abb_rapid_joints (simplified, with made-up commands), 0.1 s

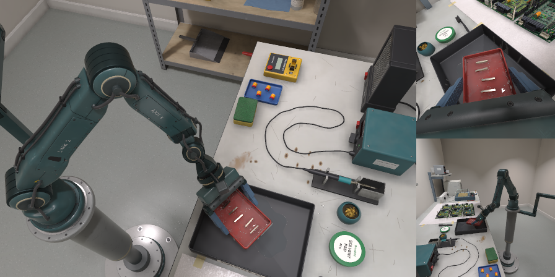R joints 4 43 123 43 -5 -116, 415 -221 75, 21 -70 -69, -95 -30 2, 99. Camera 286 -428 892, 17 48 -86, 90 -43 -7
MoveAbsJ [4.2,43.5,122.6,42.9,-4.9,-115.8], v10, fine, tool0;
g_MoveTo 99.2;

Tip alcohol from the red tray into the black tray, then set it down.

MoveAbsJ [3.8,42.4,123.3,43.8,-5.1,-115.4], v80, fine, tool0;
g_MoveTo 95.6;
